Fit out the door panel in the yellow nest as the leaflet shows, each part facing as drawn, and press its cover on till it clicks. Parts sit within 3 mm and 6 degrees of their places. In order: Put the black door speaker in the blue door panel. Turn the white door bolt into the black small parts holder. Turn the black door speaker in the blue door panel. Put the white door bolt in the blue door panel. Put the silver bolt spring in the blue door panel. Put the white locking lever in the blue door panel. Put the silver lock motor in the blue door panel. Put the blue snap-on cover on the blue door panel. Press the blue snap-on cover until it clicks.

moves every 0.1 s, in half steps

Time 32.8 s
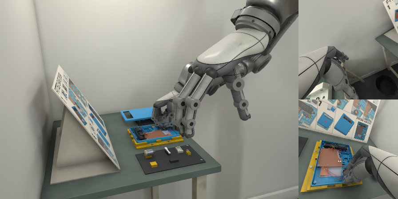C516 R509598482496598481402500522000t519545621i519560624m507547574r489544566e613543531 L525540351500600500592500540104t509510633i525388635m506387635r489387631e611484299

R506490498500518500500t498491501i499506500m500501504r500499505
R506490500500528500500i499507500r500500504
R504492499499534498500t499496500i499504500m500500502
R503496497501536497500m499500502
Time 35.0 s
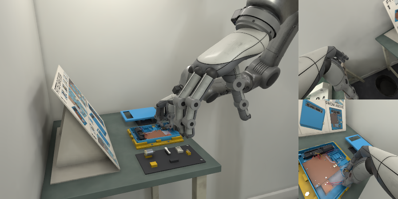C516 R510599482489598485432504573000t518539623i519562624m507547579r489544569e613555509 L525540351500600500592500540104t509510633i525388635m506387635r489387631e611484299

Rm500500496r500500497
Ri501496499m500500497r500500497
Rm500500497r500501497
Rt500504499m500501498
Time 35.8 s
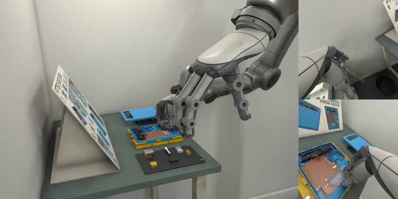C516 R510599482488598486440504580000t518539623i519562624m507548573r489545565e612556506 L525540351500600500592500540104t509510633i525388635m506387635r489387631e611484299

R504498499500538500500
R503498497502538499500e478506453
R501500497502538499500
R502500499500540500500
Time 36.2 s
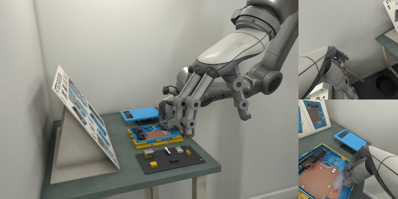C516 R510599482484598490464504593000t518539623i519562624m507548573r489545565e609558496 L525540351500600500592500540104t509510633i525388635m506387635r489387631e611484299

R502498499500540500500t501505498i500497499
R501498497502538499500
R501500497502538499500
R504500499502536499500
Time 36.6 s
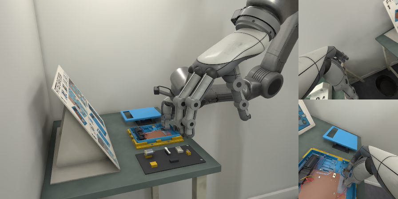C516 R510599481482598495493504600000t518539623i519562624m507548573r489545565e604558485 L525540351500600500592500540104t509510633i525388635m506387635r489387631e611484299

R502500499502532499500e471494468
R501500497500528500500
R500500500500520500500
R500500500500512500500t500504499
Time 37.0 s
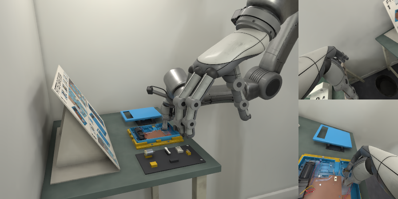C516 R510599481481598499513504599000t518539623i519562624m507548573r489545565e600557479 L525540351500600500592500540104t509510633i525388635m506387635r489387631e611484299

R503500501t500501500i500499500
Rt500499500i500501500
hold
Rt500499500i500502500
Rt500498500
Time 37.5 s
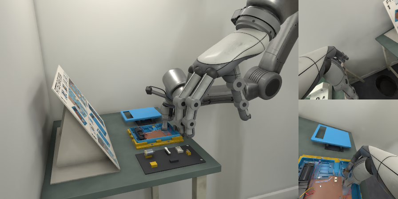C516 R510599482481598499516504599001t518538623i519563624m507548573r489545565e600557479 L525540351500600500592500540104t509510633i525388635m506387635r489387631e611484299

Rt499497500i499503500
hold
Ri500503500
hold
Ri500502501
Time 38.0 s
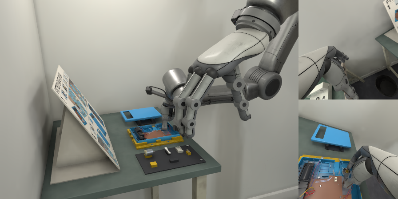C516 R510599482481598499515504599006t517535623i519566624m507548573r489545565e600557479 L525540351500600500592500540104t509510633i525388635m506387635r489387631e611484299

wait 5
R501500502
hold
hold
hold
R502494499
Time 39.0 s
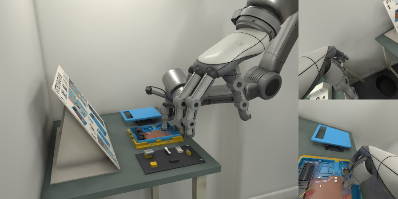C516 R510599482481598499515504599006t517535623i519566624m507548573r489545565e600557479 L525540350500600500592500540104t509510633i525388635m506387635r489387631e611484299

R502488499
R502478499500498500500i499500500m500500501r500500501
R504470499500494500500t500501500i500499500m500499504r500499504
R504470494500484500500m500499505r500499505
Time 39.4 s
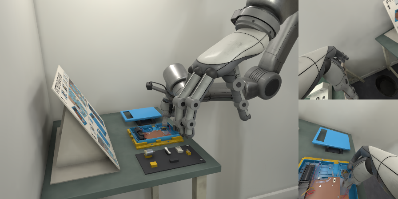C516 R510594481481598499512504599005t517535623i518566624m507547575r490544567e600557479 L525540351500600500592500540104t509510633i525388635m506387635r489387631e611484299

R506476487500470500500t500499499i500501499m500500502r500499504
R507484478502454499500t500498499i500502499m499500502r500500503e522504541
R508492471503442501500m499500502
R510498464501436502500t500499500
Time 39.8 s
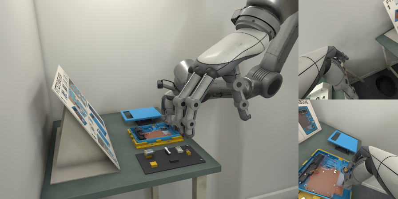C516 R511592476483598494476502597008t517534622i519568623m506547579r489544571e605558487 L525540351500600500592500540104t509510633i525388635m506387635r489387631e611484299

R511498457500434500500m500500502
R514498447498434501500e524496551
R516498440498434501500e519494550
R516498436499434503500e513492546
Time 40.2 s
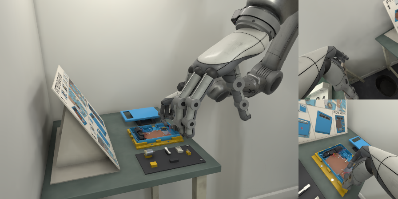C516 R514591464488598487433501574008t517534622i519568623m507547580r489544571e611558498 L525540351500600500592500540104t509510633i525388635m506387635r489387631e611484299

R517498433499434503500e506488545
R516498436498434501500e498484546
R515500443498436501500e491480549
R512502453498436501500e484476553
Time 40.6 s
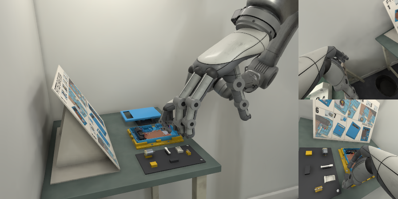C516 R517592451494598483406500534008t517534622i519568623m507547580r489544571e611554508 L525540351500600500592500540104t509510633i525388635m506387635r489387631e611484299

R510504460498436501500e477470558
R509504467496438501500
R505504474496446501500
R504502483496460501500
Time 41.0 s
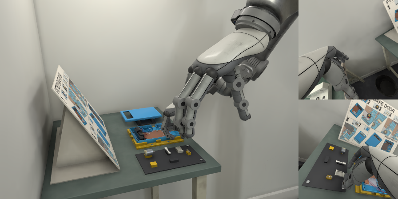C516 R519593444501598482400500492008t517534622i519568623m507547580r489544571e606548519 L525540351500600500592500540104t509510633i525388635m506387635r489387631e611484299

R503500490497476499500
R503498497497488499500
R502498499
hold
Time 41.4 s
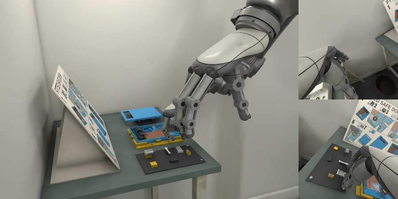C516 R519593443503598481401500484008t517534622i519568623m507547580r489544571e603545522 L525540351500600500592500540104t509510633i525388635m506387635r489387631e611484299

hold
R501510491500504500500
R502522484500508500500
R502524484500508500500
